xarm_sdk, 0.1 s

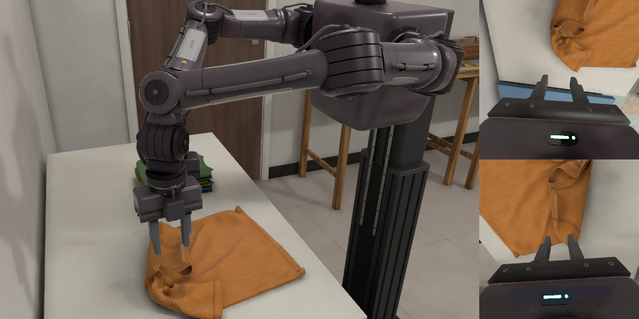R 534 -26 130, 0 -1 -100, 98 -19 0, 33. L 609 193 187, 0 0 -100, -100 -1 0, 44. Base. Camera 774 839 685, -38 -81 -44, -91 42 1
right.set_servo_cartesian([533.5, -25.8, 130.5, 179.9, 0.3, 79.1])
right.set_gripper_position(253)
left.set_servo_cartesian([608.8, 192.9, 186.9, 179.7, -0.2, -89.5])
left.set_gripper_position(340)
base.move(0.0, 0.0, 0.0)

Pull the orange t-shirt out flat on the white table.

right.set_servo_cartesian([528.4, -12.6, 99.8, 180.0, 0.1, 77.4])
left.set_servo_cartesian([608.8, 192.8, 186.7, 179.7, -0.2, -89.6])
base.move(0.1, 0.0, 0.0)
